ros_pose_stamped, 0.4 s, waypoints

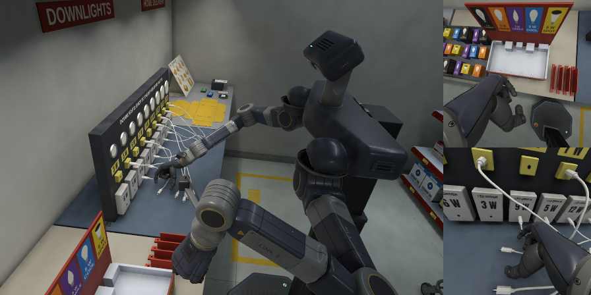R 607 -190 38, 18 43 -88, 92 -39 0, 47, tips 15 4 124, 15 89 124, 7 43 74, -10 40 66, -22 39 60. L 355 384 301, -27 -51 -82, -69 -49 53, 11, tips 18 -29 106, 18 -66 107, 6 -44 74, -10 -40 66, -21 -39 60. Base. Camera 312 802 850, 4 -86 -50, -99 -9 8
right_pose: {position: {x: 0.6066, y: -0.1900, z: 0.0376}, orientation: {x: -0.807, y: -0.538, z: -0.203, w: 0.133}}
right_gripper: {position: 0.0475}
right_thumb: {thumb_x: 0.0153, thumb_y: 0.0035, thumb_z: 0.1236}
right_index: {index_x: 0.0152, index_y: 0.0889, index_z: 0.1243}
right_middle: {middle_x: 0.0065, middle_y: 0.0431, middle_z: 0.0739}
right_ring: {ring_x: -0.0100, ring_y: 0.0400, ring_z: 0.0658}
right_little: {little_x: -0.0216, little_y: 0.0386, little_z: 0.0598}
left_pose: {position: {x: 0.3553, y: 0.3841, z: 0.3006}, orientation: {x: 0.862, y: -0.407, z: -0.016, w: 0.302}}
left_gripper: {position: 0.0110}
left_thumb: {thumb_x: 0.0179, thumb_y: -0.0288, thumb_z: 0.1060}
left_index: {index_x: 0.0177, index_y: -0.0656, index_z: 0.1075}
left_middle: {middle_x: 0.0065, middle_y: -0.0439, middle_z: 0.0743}
left_ring: {ring_x: -0.0096, ring_y: -0.0400, ring_z: 0.0659}
left_little: {little_x: -0.0214, little_y: -0.0392, little_z: 0.0599}
base: {forward: 0.0000, left: 0.0000, turn_left: 0.000}

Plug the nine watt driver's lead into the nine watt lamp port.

right_pose: {position: {x: 0.6103, y: -0.1849, z: 0.0314}, orientation: {x: -0.792, y: -0.560, z: -0.198, w: 0.138}}
right_gripper: {position: 0.0215}
right_thumb: {thumb_x: 0.0166, thumb_y: 0.0221, thumb_z: 0.1066}
right_index: {index_x: 0.0167, index_y: 0.0694, index_z: 0.1075}
right_middle: {middle_x: 0.0065, middle_y: 0.0436, middle_z: 0.0732}
right_ring: {ring_x: -0.0100, ring_y: 0.0402, ring_z: 0.0652}
right_little: {little_x: -0.0213, little_y: 0.0386, little_z: 0.0599}
left_gripper: {position: 0.0111}
left_thumb: {thumb_x: 0.0182, thumb_y: -0.0286, thumb_z: 0.1063}
left_index: {index_x: 0.0172, index_y: -0.0658, index_z: 0.1078}
left_middle: {middle_x: 0.0066, middle_y: -0.0439, middle_z: 0.0738}
left_ring: {ring_x: -0.0097, ring_y: -0.0406, ring_z: 0.0664}
left_little: {little_x: -0.0212, little_y: -0.0392, little_z: 0.0600}
